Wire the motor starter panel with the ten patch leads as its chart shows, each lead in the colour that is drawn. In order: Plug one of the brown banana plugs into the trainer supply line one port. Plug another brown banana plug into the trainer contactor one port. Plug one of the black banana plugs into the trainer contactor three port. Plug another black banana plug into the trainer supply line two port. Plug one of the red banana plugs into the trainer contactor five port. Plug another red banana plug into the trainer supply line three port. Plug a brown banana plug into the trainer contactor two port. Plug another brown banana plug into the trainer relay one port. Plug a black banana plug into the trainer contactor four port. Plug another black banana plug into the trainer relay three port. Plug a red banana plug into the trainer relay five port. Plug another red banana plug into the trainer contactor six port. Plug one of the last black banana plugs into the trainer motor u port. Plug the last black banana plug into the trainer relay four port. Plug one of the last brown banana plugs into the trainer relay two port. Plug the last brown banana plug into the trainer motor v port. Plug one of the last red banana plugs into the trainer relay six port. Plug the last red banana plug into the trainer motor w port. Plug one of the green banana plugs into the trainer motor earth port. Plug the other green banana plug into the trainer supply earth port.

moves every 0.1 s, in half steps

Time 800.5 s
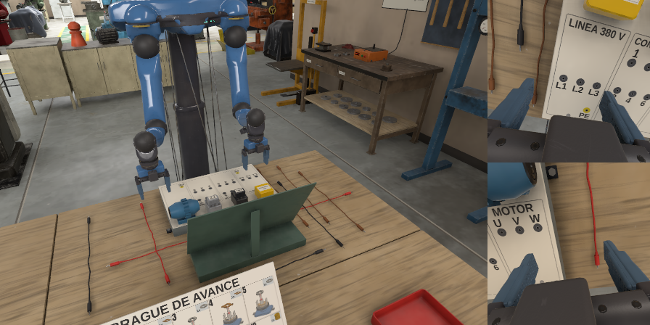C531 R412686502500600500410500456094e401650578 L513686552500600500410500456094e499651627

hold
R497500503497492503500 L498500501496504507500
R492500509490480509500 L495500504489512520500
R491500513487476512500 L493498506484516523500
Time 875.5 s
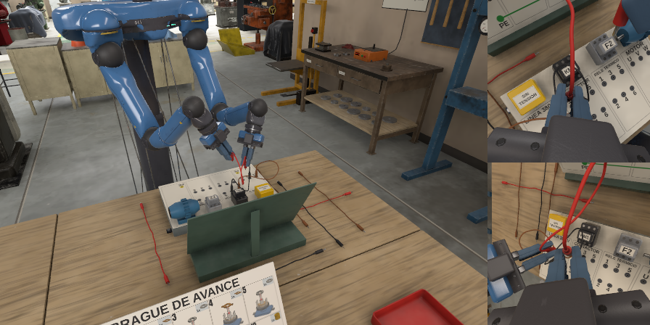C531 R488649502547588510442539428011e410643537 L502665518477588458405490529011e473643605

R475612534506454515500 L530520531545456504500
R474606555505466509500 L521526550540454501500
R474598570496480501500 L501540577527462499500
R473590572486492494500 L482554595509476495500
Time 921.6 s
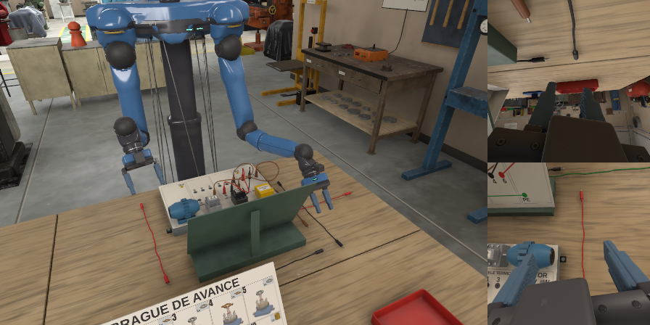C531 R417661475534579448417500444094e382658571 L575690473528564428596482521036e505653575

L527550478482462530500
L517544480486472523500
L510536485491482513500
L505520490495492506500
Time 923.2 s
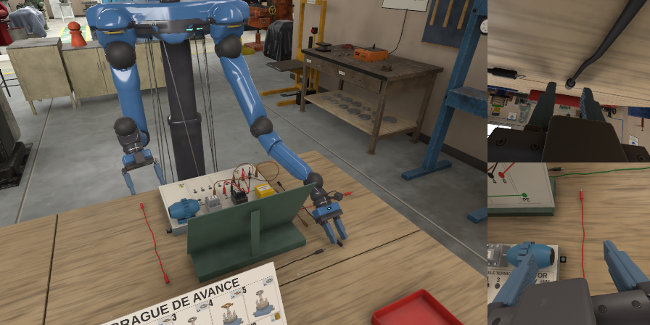C531 R417661475534579448417500444094e382658571 L585710456532562428591500541036e520641555

L499506498
L500504500
L500502500
L501502502
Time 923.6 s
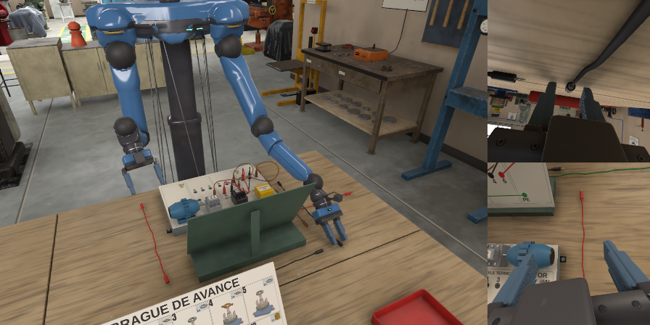C531 R417661475534579448417500444094e381658571 L585711456532562428591500541036e521640554

hold
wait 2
L500500500500500500464
hold
hold
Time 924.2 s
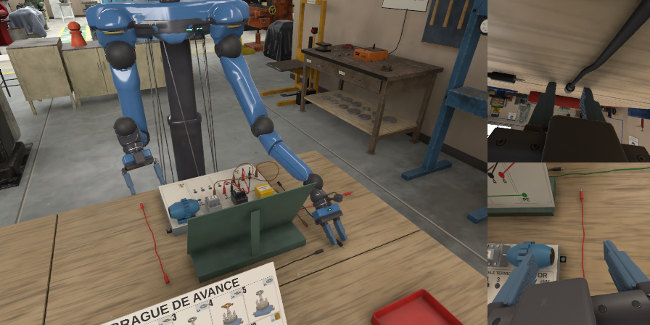C531 R417661475534579448417500444094e381658571 L585711456532562428591500541030e521640554

hold
hold
hold
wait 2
L498490501
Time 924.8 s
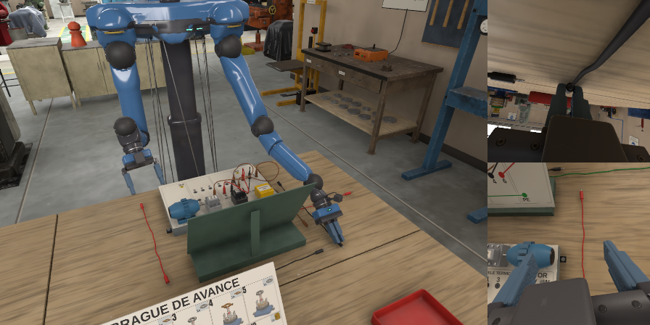C531 R417661475534579448417500444094e382658571 L585711456532562428591500541010e521640554

L497476503
L495464512500502500500
L491458526502504501500
L486462544506508500500
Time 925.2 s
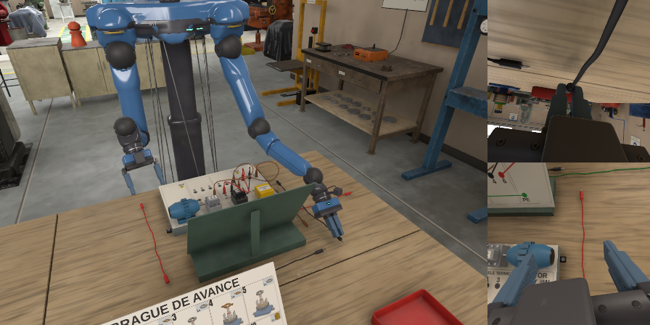C531 R417661475534579449417500444094e382658571 L584704459531563428592500540010e517645560

L479472562509512502500
L467476574509518504500
L453472576509522504500
L440460565508528500500
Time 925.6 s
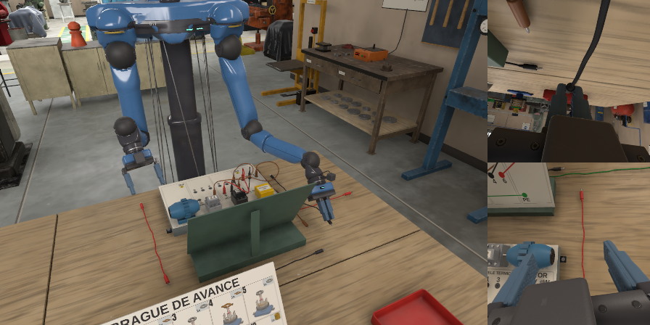C531 R417661475534579449417500444094e382658571 L577697475521568430596499528010e509652573

L427444548503532497500
L416428526496534495500
R500500500 L411416509491536492500
L411410495489536491500
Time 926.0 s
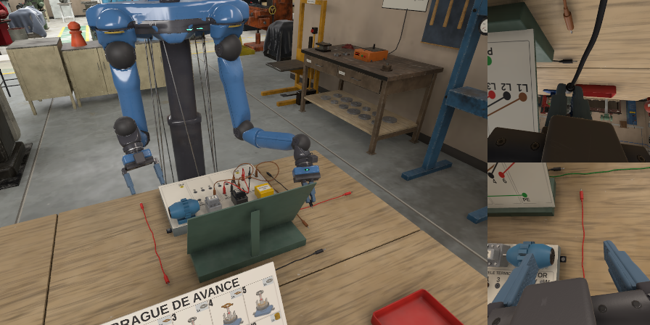C531 R417661475534579448417500444094e382658571 L559682482507566426600494504010e500656582

L410408484486536489500
L411408480482534489500
L410408478480532489500
L410408478480530489500
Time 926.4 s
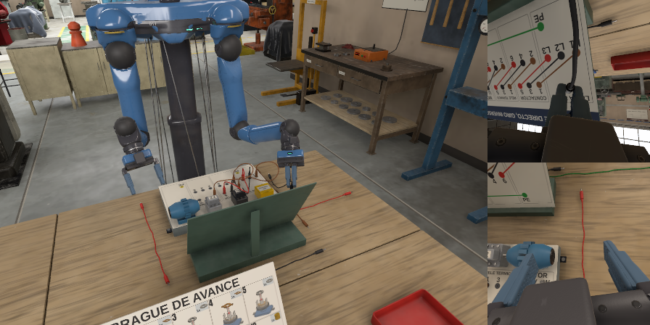C531 R417661475534579448417500444094e382658571 L540662479493557418597484481010e496656584

L407408479480530489500
L405410482481530491500
L406412484479530492500
L404412486476530490500
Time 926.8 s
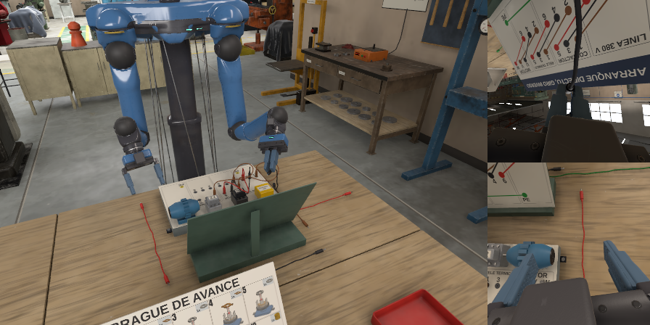C531 R417661475534579448417500444094e382658571 L519642475479546414589472463010e495656583

L402412491477530492500
L399414496479532492500
L398416500478532490500
L397418503477532492500
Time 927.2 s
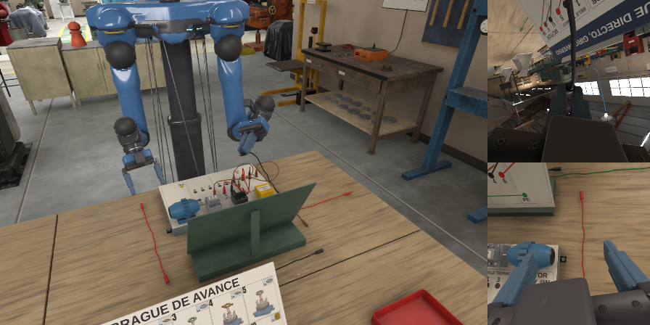C531 R417661475534579448417500444094e382658571 L497623474462534414576459450010e494656579

L396420507477534492500
L395422510476536490500
L393426510476536490500
L391426513476538490500
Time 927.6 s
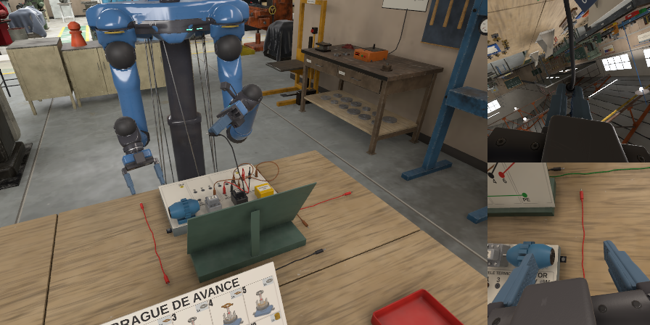C531 R417661475534579448417500444094e382658571 L473606476442523422558444441010e493654571

L391428513476540488500
L390430509475542486500
L389432505477542484500
L391432498475544480500
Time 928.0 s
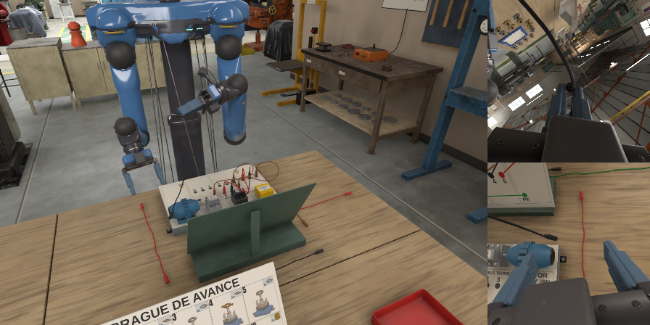C531 R417661475534579448417500444094e382658571 L449590478423517439532428439010e490648556

L393434489475546478500
L398434479476544476500
L408434470478542473500
L422438468480538475500
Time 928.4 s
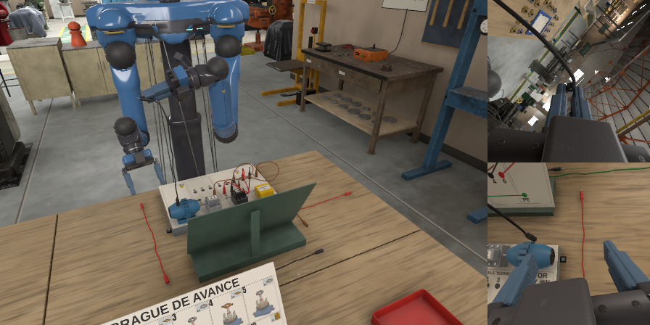C531 R417661475534579448417500444094e382658571 L426576474410525464497415448010e482632533

L442446471484532480500
L460458476489524484500
L472466483492518488500
L485476490493510492500
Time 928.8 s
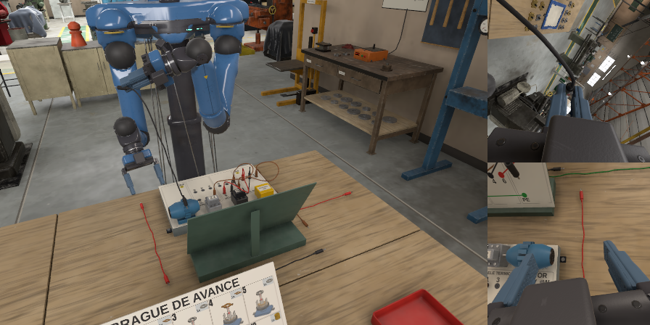C531 R417661475534579448417500444094e381658571 L416567469408534481476412459010e476616520

hold
hold
L500500500500500500500
hold
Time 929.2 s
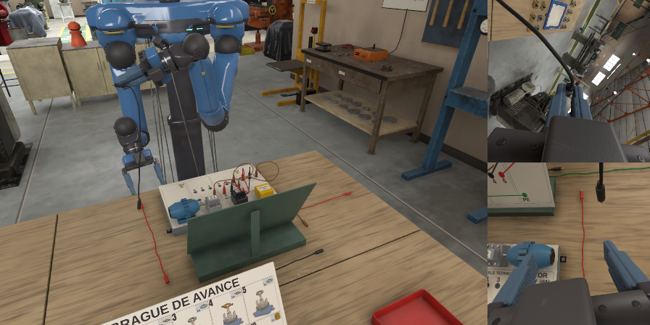C531 R417661475534579448417500444094e382658571 L415565469408535481474412461010e475614519

hold
hold
B499499503
B494498512
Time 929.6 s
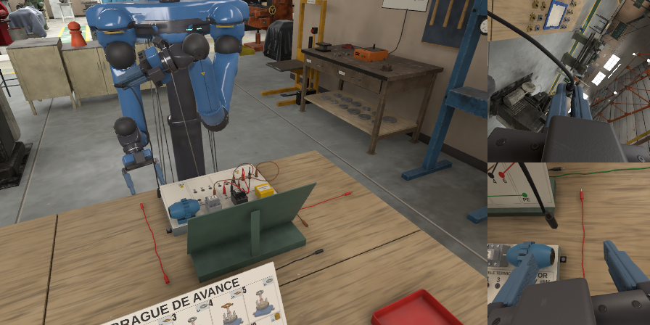C531 R417661475534579449417500444094e381658571 L416565469408535481474412460010e475614519

B488496526
B481493538
B476491549
B472489559
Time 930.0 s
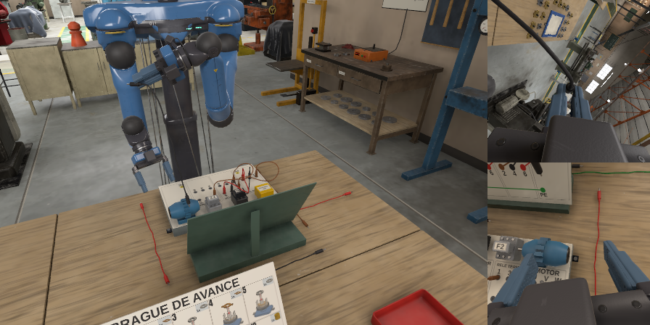C531 R428661481540579453424500435094e381658573 L427566474411535471479412458010e480614532

B469487566
B467486571
L498500499 B466486573
B466486572
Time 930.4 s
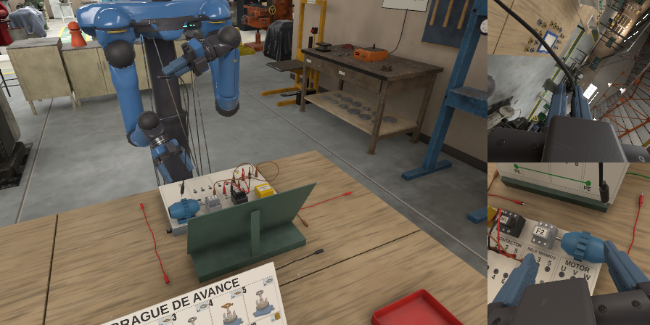C531 R444661497549579462440500420094e379658576 L445565490419535452488412454010e485614557

B468487569
B471488563
B474489555
B478492545
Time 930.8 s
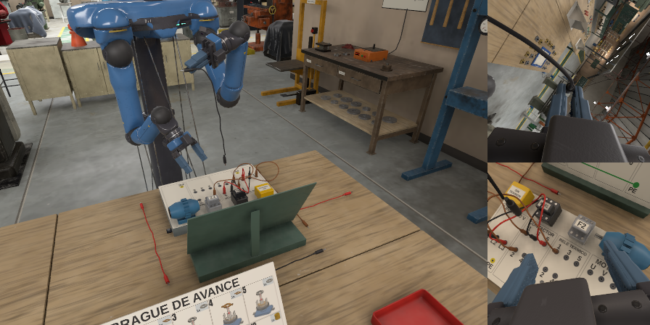C531 R456661514556579473456500410094e377658578 L458565507430535437498412453010e485614580

B484494534
B491496521
hold
hold
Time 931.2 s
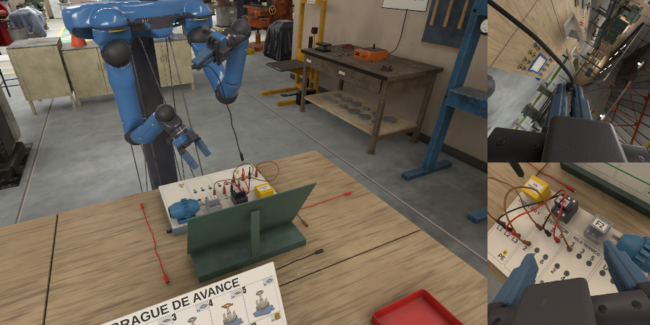C531 R460660520558578477463500407094e377658579 L462565514435535433501412453010e484614588

hold
hold
hold
hold
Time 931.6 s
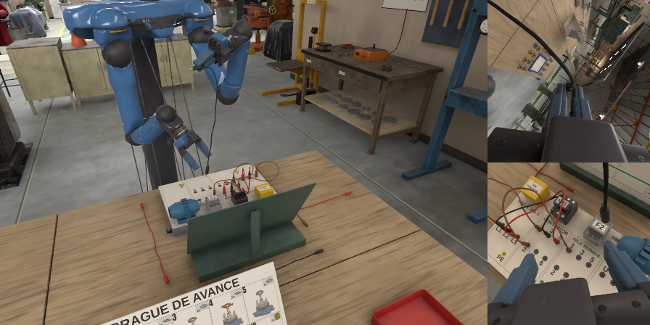C531 R460661519557579477463500407094e377658579 L463566513435535433501412453010e484614588

hold
hold
hold
hold
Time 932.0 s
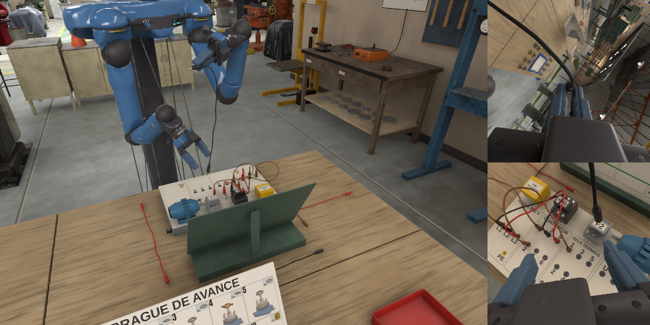C531 R460661520557579477463500407094e377658579 L462565513435535433501412453010e484614588

hold
hold
hold
hold
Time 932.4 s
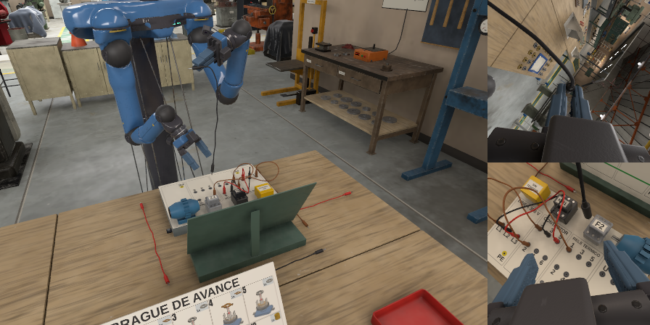C531 R460661520557579477463500407094e377658579 L463565513435535433501412453010e484614588

hold
hold
hold
hold
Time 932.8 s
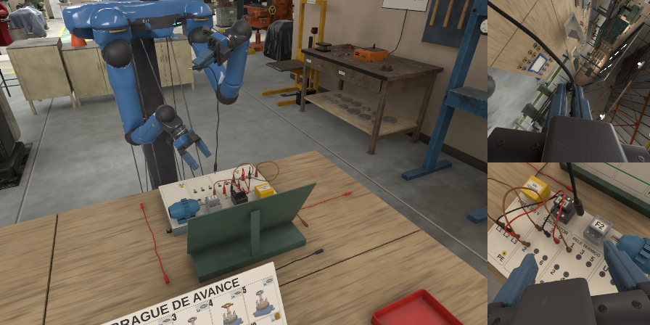C531 R460661519557579477463500407094e377658579 L463565513435535433501412453010e484614588

hold
hold
hold
hold
